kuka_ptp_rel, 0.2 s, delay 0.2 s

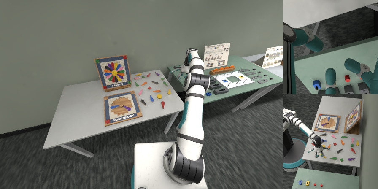R joints 21 59 40 0 81 38, 745 -258 194, 1 0 -100, 53 -85 1, 46, tips 0 -31 132, 113 -37 129, 18 25 133, -18 25 133, -113 -36 129. Torso joints 654. Base. Camera 21 181 798, 66 -4 -75, -5 -100 0

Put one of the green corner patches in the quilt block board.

PTP_REL {A1 0.02, A2 -0.13, A3 0.18, A4 0.01, A5 -0.08, A6 -0.02}
GRIP(46.0)
SET_base({forward 41.6, left -14.4, turn_left 3.30})
